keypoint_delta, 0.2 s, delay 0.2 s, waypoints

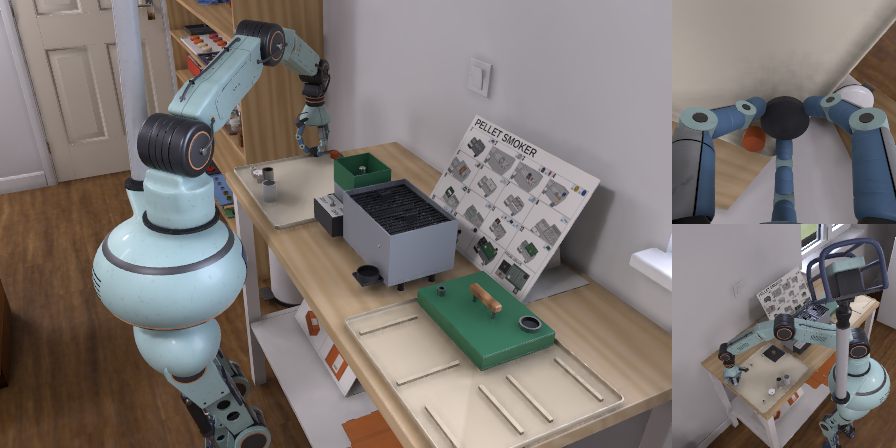R -67 744 1779, 0 100 1, -43 -1 90, 40, tips 0 -27 146, 24 14 146, -25 15 146. Base. Camera 786, 0 50 87, 100 1 0

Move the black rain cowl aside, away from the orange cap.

R477497483494500514507500487t500512496i485491494m515491494 B500500500
